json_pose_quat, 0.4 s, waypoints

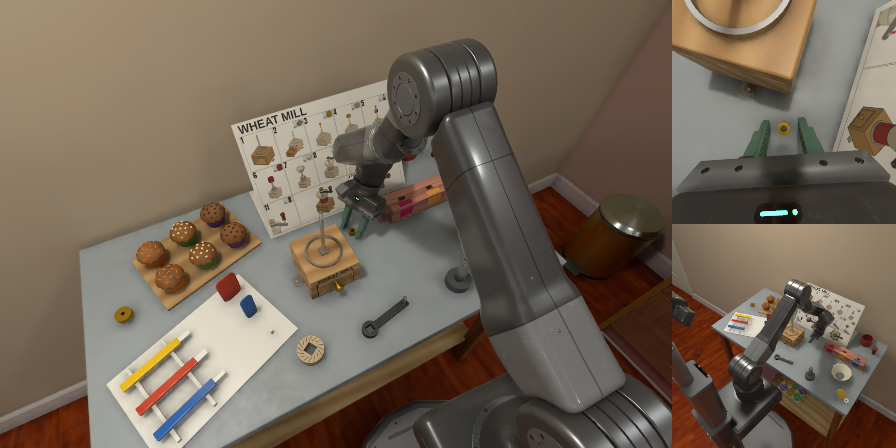R 628 40 18, -15 32 -93, 90 43 0, 39. Base. Camera 116 281 764, 58 -22 -79, -38 -93 -1
{"arm": {"position": [0.628, 0.040, 0.018], "rotation": [0.154, -0.523, -0.833, -0.098], "gripper": 0.039}, "base": [0.000, 0.000, 0.000]}

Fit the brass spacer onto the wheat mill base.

{"arm": {"position": [0.628, 0.037, 0.022], "rotation": [0.220, -0.602, -0.747, -0.176]}}
